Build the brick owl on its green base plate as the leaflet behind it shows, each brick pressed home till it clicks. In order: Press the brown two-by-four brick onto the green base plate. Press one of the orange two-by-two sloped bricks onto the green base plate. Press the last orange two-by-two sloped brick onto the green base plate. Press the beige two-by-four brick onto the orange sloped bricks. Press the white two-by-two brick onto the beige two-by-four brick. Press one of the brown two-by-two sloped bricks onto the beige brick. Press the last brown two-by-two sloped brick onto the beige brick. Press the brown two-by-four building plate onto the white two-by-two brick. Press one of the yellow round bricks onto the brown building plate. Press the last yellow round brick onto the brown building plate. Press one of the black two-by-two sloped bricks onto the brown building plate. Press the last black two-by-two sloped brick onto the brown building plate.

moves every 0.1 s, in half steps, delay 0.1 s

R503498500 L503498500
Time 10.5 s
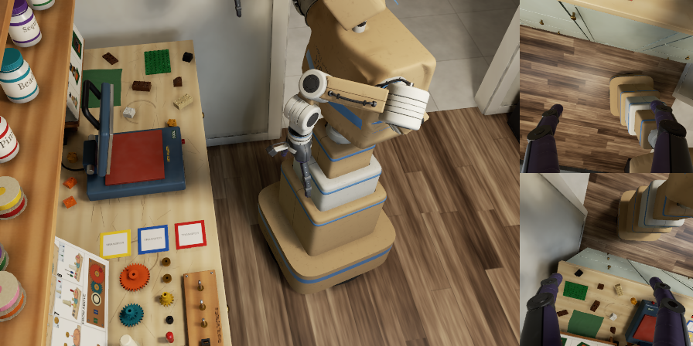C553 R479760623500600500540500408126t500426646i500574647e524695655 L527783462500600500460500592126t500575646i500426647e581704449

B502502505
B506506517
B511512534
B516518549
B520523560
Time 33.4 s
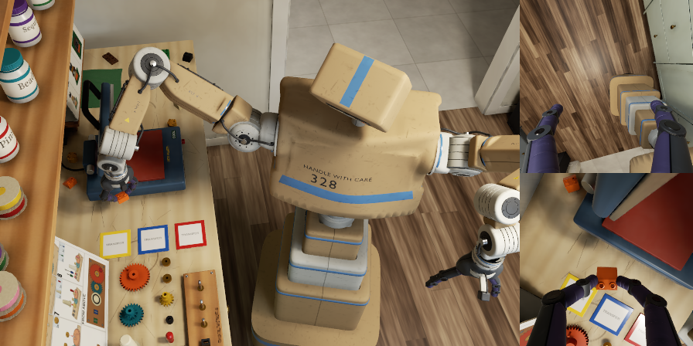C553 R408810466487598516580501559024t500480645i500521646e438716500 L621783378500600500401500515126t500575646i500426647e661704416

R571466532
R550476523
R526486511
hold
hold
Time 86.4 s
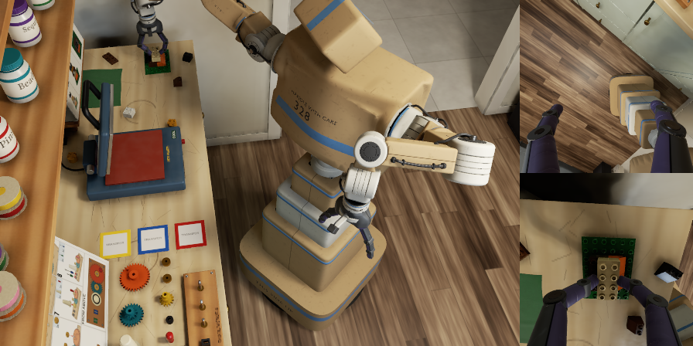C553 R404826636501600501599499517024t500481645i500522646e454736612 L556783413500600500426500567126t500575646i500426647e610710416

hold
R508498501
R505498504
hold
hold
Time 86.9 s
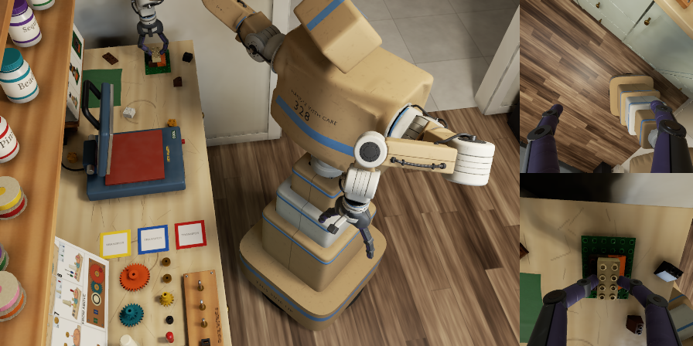C553 R405826636501600501599499517025t500481645i500522646e454736612 L556783413500600500426500567126t500575646i500426647e610710416

R502502499
R502510499
R502518499
R502524499
R503530500
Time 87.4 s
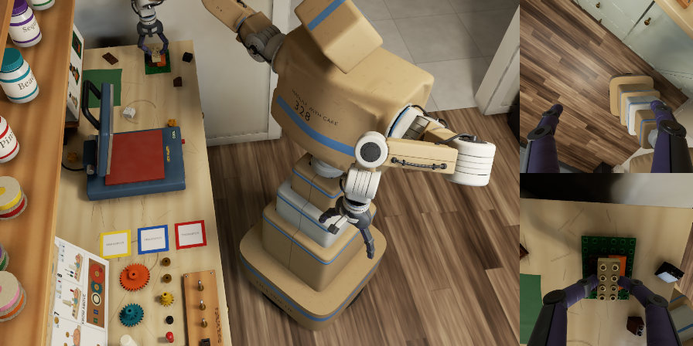C553 R405827636500600501599499516024t500482645i500523646e453737612 L556783412500600500426500567126t500575646i500426647e610710416

R503526500
Ri500457477
hold
hold
R503510500t500515494i500476491
R503498500t500499500i500499500
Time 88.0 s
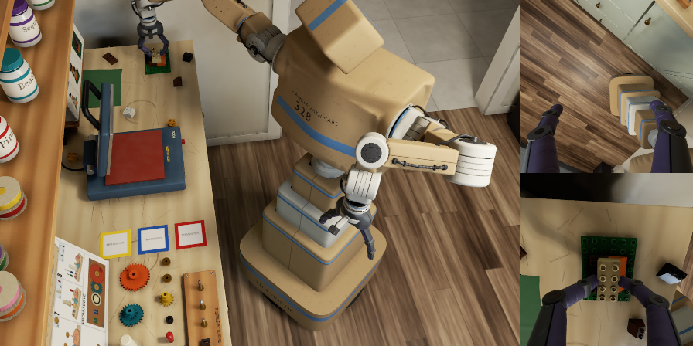C553 R405828636500600501599499516025t500481645i500523645e453737612 L557783412500600500426500567126t500575646i500426647e610710416

R502496499t500498500i500502500
R502492499t500496500i500503500
R503478498t500490500i500507500
R502464493t500488501i500508501
R495460464500506500500t500492501i500505501
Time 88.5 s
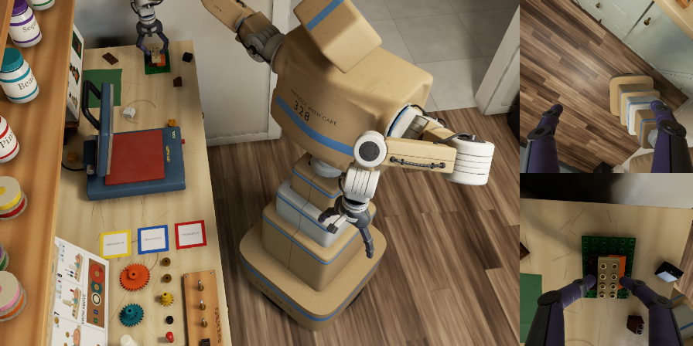C553 R404823635501600501599499516045t500470645i500531646e454734612 L556782413500600500426500567126t500575646i500426647e610710416

R487468430500512500500
R481482404500516500500
R481498397498516501500
R480504393498518501500
R479506391498518501500
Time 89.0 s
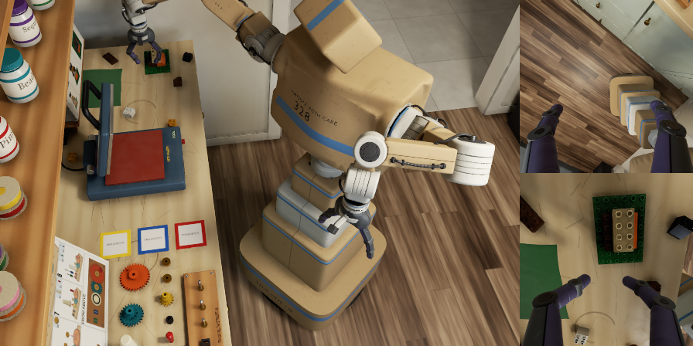C553 R399821613500600501600500503047t500468646i500532647e452730606 L556783413500600500426500567126t500575646i500426647e610710416

R478506390498518501500
R476504391497518500500
R477502392498518501500
R477504392498518501500
R479506398498518501500
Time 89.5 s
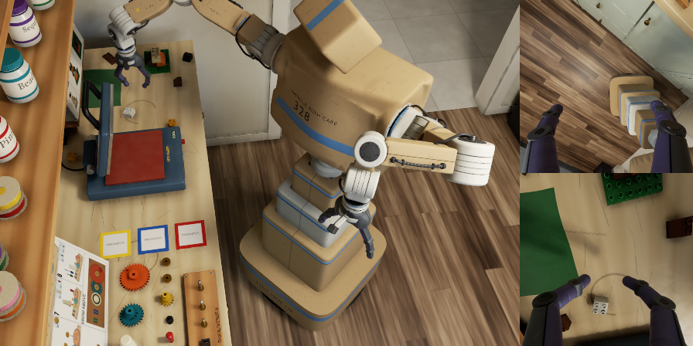C553 R392823584500600501599500487047t500468646i500532647e444731593 L556783413500600500426500567126t500575646i500426647e610710416

R481508404498518501500
R487512430498514501500
R492514456496510501500
R498508481
R501500494498502501500
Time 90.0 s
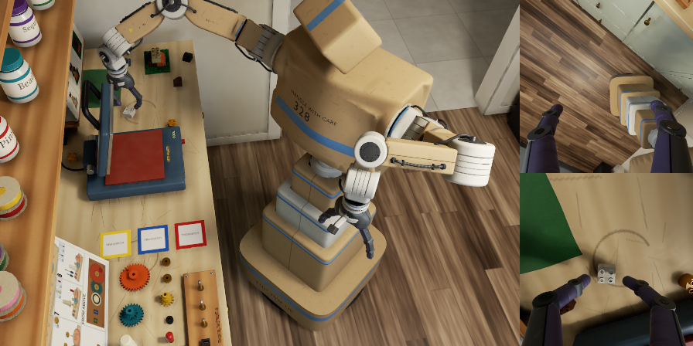C553 R389827567501600500597499475047t500468646i500532647e439734582 L556782413500600500426500567126t500575646i500426647e610710416

hold
hold
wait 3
R504496502
hold
hold
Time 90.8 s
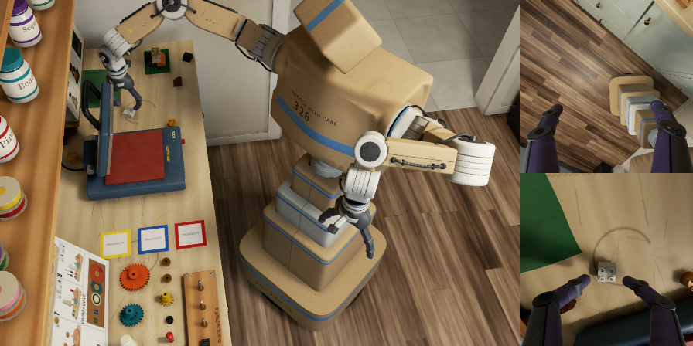C553 R388827567500600500597500475047t500468646i500532647e439734582 L556783413500600500426500567126t500575646i500426647e610710416

hold
R504510502t500504500i500495500
R504524502
R503528500t500504500i500495500
R503520500t500504500i500495500
R503510500t500504500i500495500
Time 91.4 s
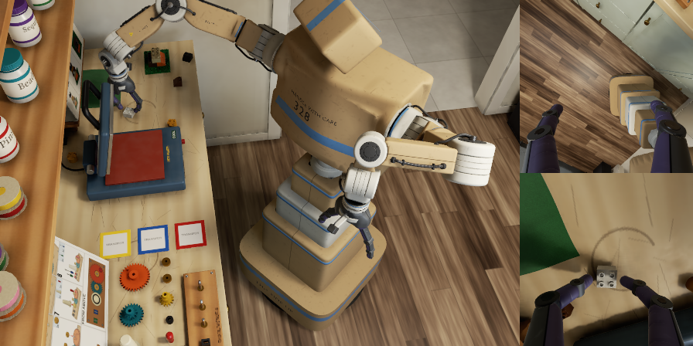C553 R388832568501600501597499475038t500472646i500527647e438737581 L556783413500600500426500567126t500575646i500426647e610710416

Rt500504500i500495500
Rt500504500i500495500
Rt500504500i500495500
Rt500504499i500493498
R504494502t500515494i500476490
R505480504t500526488i500462479
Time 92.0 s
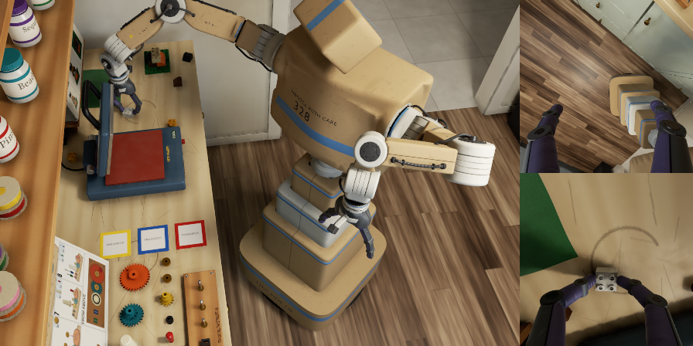C553 R388833568500600500597500475028t500477646i500522647e438737582 L556783413500600500426500567126t500575646i500426647e610710416

R507466512500498500500t500529486i500459476
R514460542500492500500t500529486i500458476
R521466574500488500500i500459476
R526472595500486500500
R529478603500484500500
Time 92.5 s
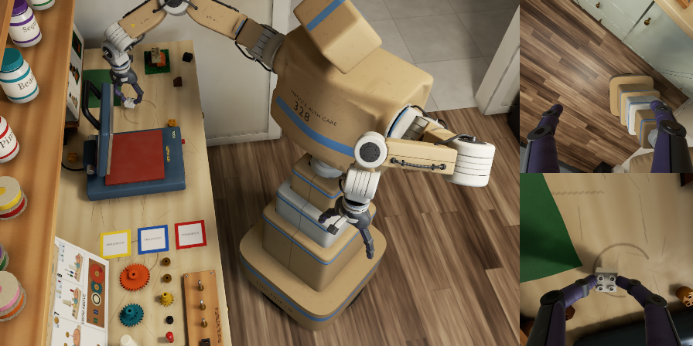C553 R391826579500600500598500481025t500479645i500520646e443733592 L556783413500600500426500567126t500575646i500426647e610710416

R529480606501482502500
R529480606503482500500
R530480607502482499500
R530480607502482499500
R529480606502482499500
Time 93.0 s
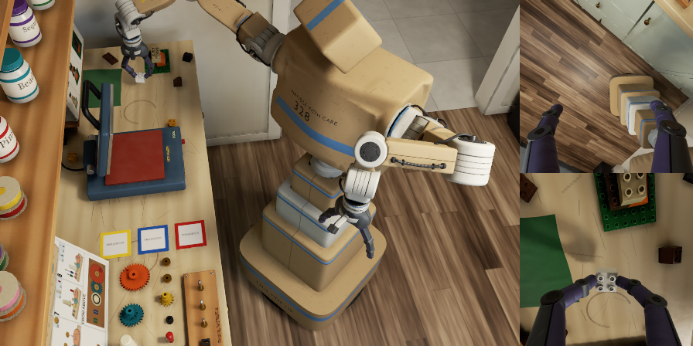C553 R398822606500600499600500497025t500479645i500520646e452731607 L556783413500600500426500567126t500575646i500426647e610710416

R530478607503482500500
R528480604503482500500
R526486593502484499500
R521496572502486499500
R515504546501490502500
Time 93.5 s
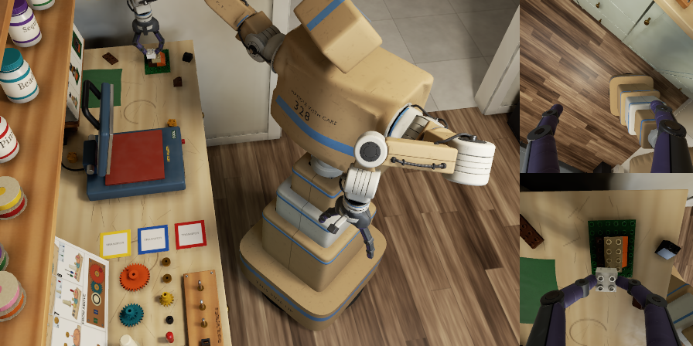C553 R404818633500600500599500513025t500479645i500520646e455731611 L556783413500600500426500567126t500575646i500426647e610710416

R508504521501494502500
R505500506
hold
hold
hold
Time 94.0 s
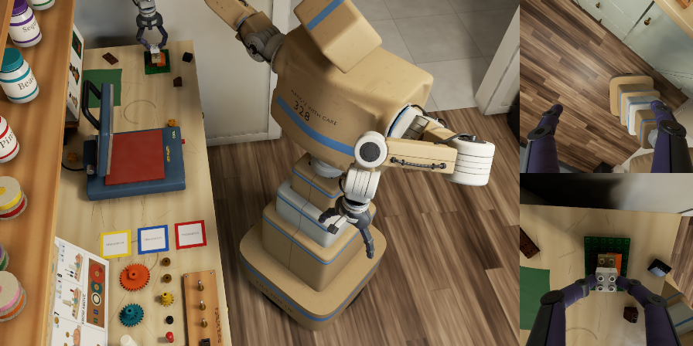C553 R405819637500600500599500517025t500479645i500520646e456732612 L556783413500600500426500567126t500575646i500426647e610710416

hold
hold
R503498498
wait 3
R504502499
R503508500
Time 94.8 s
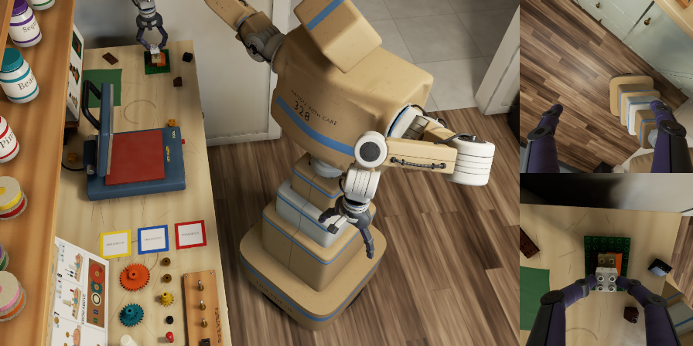C553 R405820637500600500599500517025t500479645i500520646e456732612 L556783413500600500426500567126t500575646i500426647e610710416

R502508503
R502504503
hold
R502496499
R502498496
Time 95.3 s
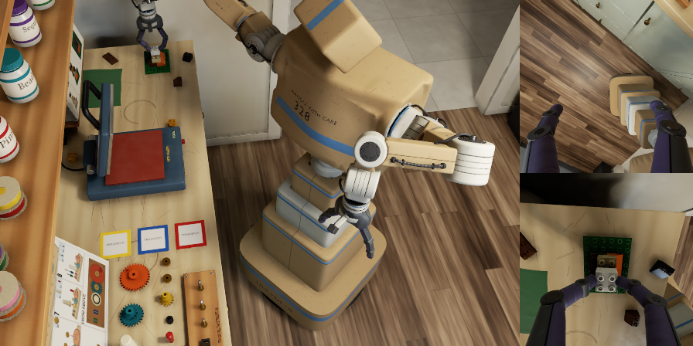C553 R405822637500600500599500517025t500479645i500520646e455733612 L556783413500600500426500567126t500575646i500426647e610710416

R505498496
hold
R507498502
hold
R504498505
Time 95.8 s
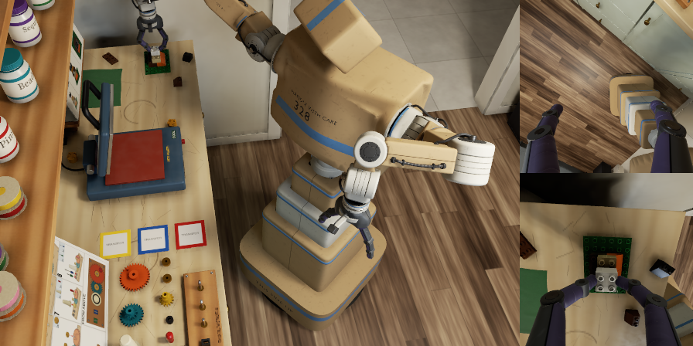C553 R405822637500600500599500517025t500479645i500520646e456733613 L556783413500600500426500567126t500575646i500426647e610710416

R501498502
R502500499
R503508498
R503514498
R503518498
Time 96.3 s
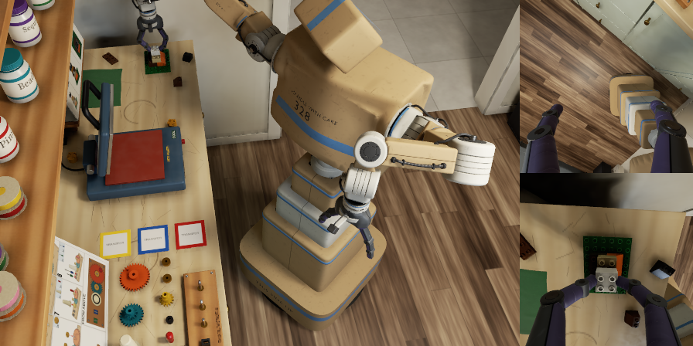C553 R405822637500600500599500517025t500479645i500520645e455733613 L556783413500600500426500567126t500575646i500426647e610710416

R502518499
R503518498
hold
hold
R502506499t500522491i500467485
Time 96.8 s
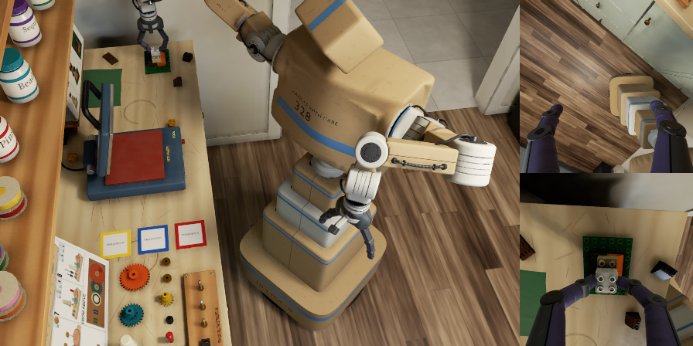C553 R405823637499600501599501516024t500479645i500520645e455734613 L556783412500600500426500567126t500575646i500426647e610710416

R503498498t500508498i500488497
R503498498t500499500i500501500
R503496498t500497500i500502500
R504484499t500495500i500504500
R506470498500504500500t500490500i500509500e500492497
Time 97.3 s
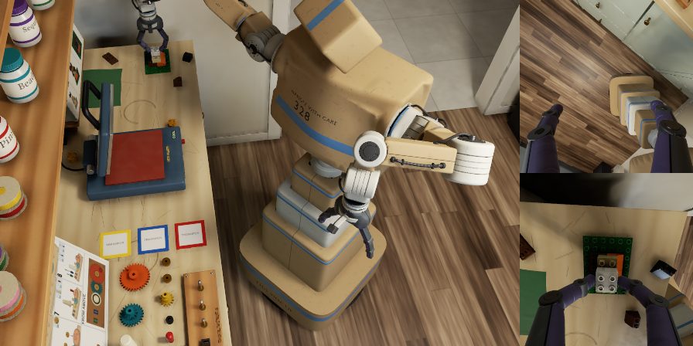C553 R405821637500600500599500516033t500475645i500524646e456733612 L556783413500600500426500567126t500575646i500426647e610710416

R513456488500522500500t500491501i500509501
R524454475500542500500t500495501
R538474457500564500500i500503501
R549500446500576500500
R553516441499580498500
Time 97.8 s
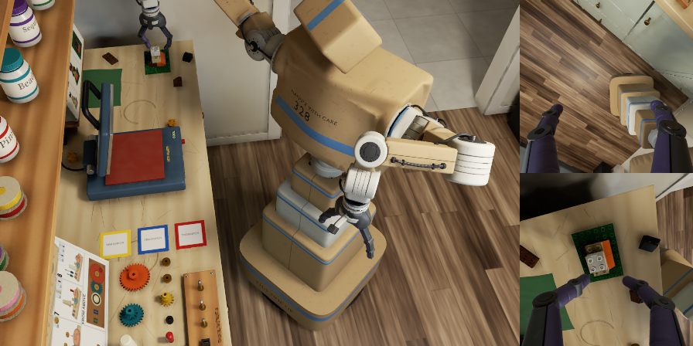C553 R412815629499600501597501475048t500468646i500532647e464728618 L556783413500600500426500567126t500575646i500426647e610710416

R555522439499584498500
R553526438499584498500
R552524439499584498500
R551524445499584498500e518508514
R547524450499580498500e512504509
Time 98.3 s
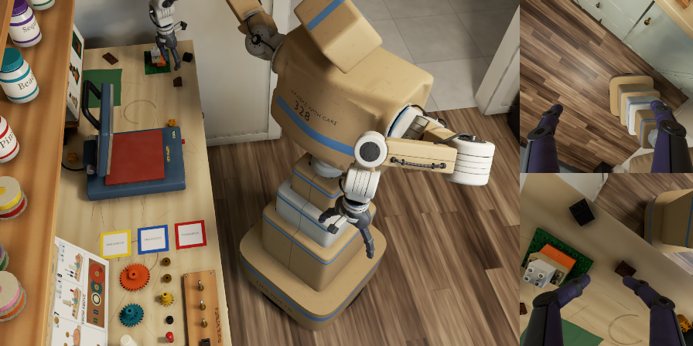C553 R425822613500600501553501415048t500468646i500532647e473732626 L556783413500600500426500567126t500575646i500426647e610710416

R536524461499568498500e505508506
R520522477497550500500
R510512490498528501500
hold
hold
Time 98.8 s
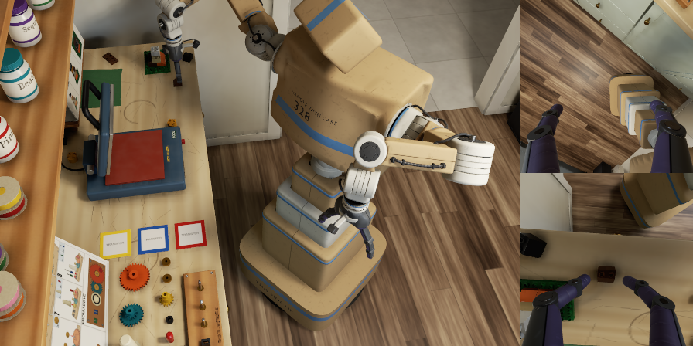C553 R430827607500600500517500402048t500468646i500532647e474733627 L556782413500600500426500567126t500575646i500426647e610710416

hold
R501512502499504498500t500505500i500494500
R501528502500508500500
R504530502500506500500t500505500i500494500
R506522501t500505500i500494500
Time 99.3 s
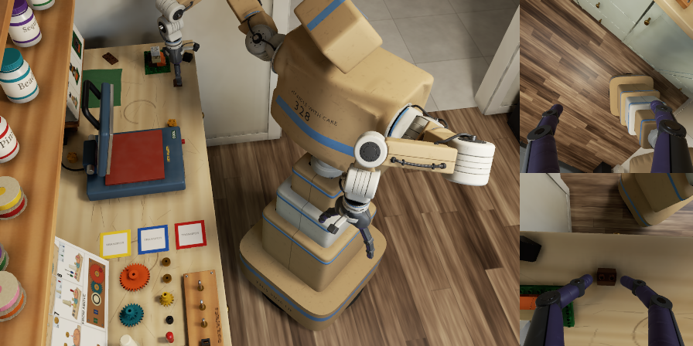C553 R429832608500600500514500401038t500473646i500527647e472735627 L556783413500600500426500567126t500575646i500426647e610710416

R503508500t500505500i500494500
Rt500505500i500494500
Rt500505500i500494500
Rt500505498i500491497
R503498500t500517493i500474488
R503496500t500527487i500460478
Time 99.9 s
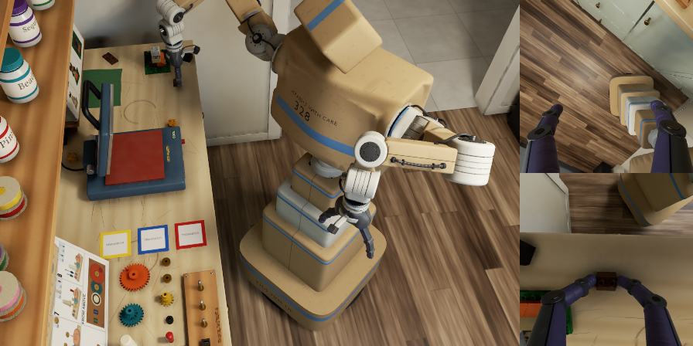C553 R429833608500600500514500401027t500478646i500522647e472736627 L556783413500600500426500567126t500575646i500426647e610710416

R503486500t500530485i500458475
R500474503500496500500t500530485i500458475
R490464513500476500500
R478460524500452500500
R466458535500432500500
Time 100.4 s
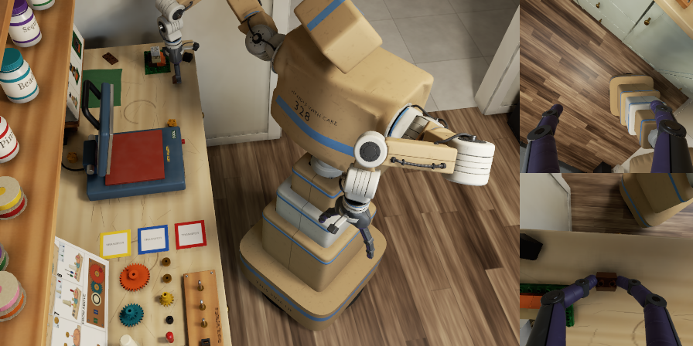C553 R428828609500600500526500403025t500479645i500520646e473733626 L556783413500600500426500567126t500575646i500426647e610710416

R463462540500422500500
R458464544501416502500
R458466544501416502500
R458468544501416502500
R458468544500416500500
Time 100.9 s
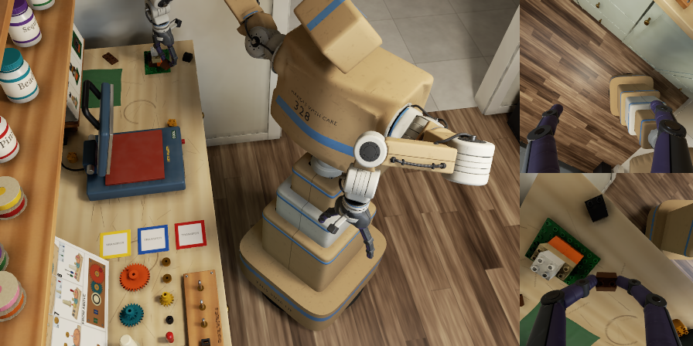C553 R417819620501600500583499444025t500479645i500520646e467728620 L556783413500600500426500567126t500575646i500426647e610710416

R459470543500416500500
R463474540500418503500
R473486530500434503500
R484498519501452502500
R494502509501474502500
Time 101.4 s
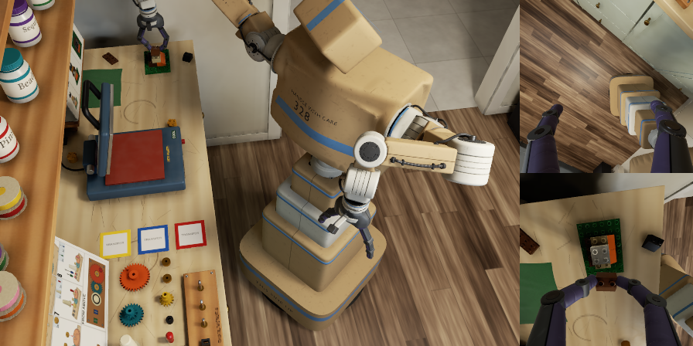C553 R407814630501600500600499509025t500479645i500520646e458727612 L556783413500600500426500567126t500575646i500426647e610710416

hold
hold
R503496500501500502500
hold
hold
